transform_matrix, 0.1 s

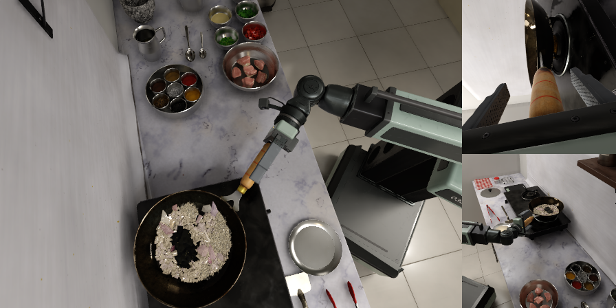R 414 -574 1029, 98 -6 -19, -20 -19 -96, 96. Camera 583 -528 1665, -28 -18 -94, -52 85 -1
matrix: -0.016 -0.202 0.979 0.414 -0.980 -0.193 -0.056 -0.574 0.200 -0.960 -0.195 1.029; gripper: 0.096

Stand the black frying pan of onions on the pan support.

matrix: -0.017 -0.200 0.980 0.407 -0.978 -0.201 -0.058 -0.574 0.208 -0.959 -0.192 1.031
